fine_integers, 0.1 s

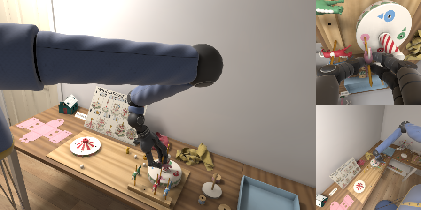R 700 -337 913, 29 -43 -86, 95 27 19, 11, tips 0 -18 176, 15 16 178, -15 15 178. Base. Camera 16 -803 1645, 71 54 -45, 65 -76 10
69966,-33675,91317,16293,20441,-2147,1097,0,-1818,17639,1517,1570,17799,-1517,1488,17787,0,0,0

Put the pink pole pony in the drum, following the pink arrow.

69996,-33611,91189,16284,20445,-2130,0,0,-1283,17461,1517,1177,17662,-1517,1078,17655,-2,-10,-4
